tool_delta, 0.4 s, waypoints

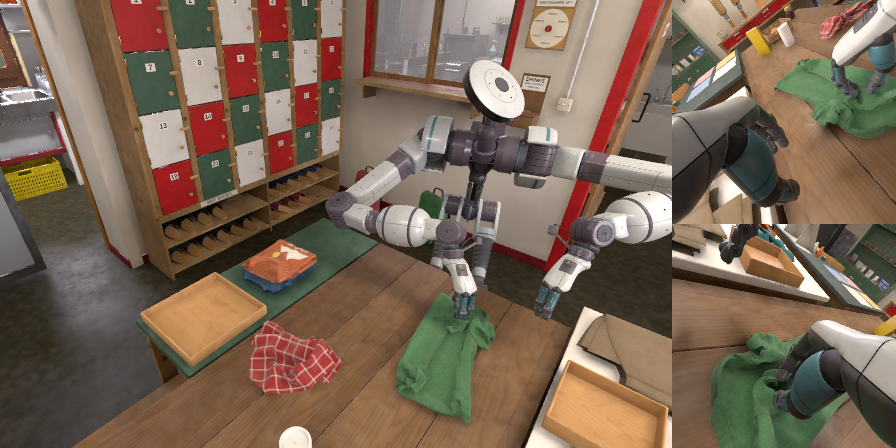R 415 851 918, 1 100 -2, 8 -2 -100, 16, tips 21 40 153, 30 76 155, 6 77 154. L 643 771 848, 0 100 0, 70 0 71, 54, tips 21 -21 153, 30 -95 155, 6 -96 155. Base. Camera 902, 1 51 86, 100 -2 0

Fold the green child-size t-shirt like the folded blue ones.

R501501504500499502499t500500500i500500499m500500500 L500500500t500500500m500500500 B500500500
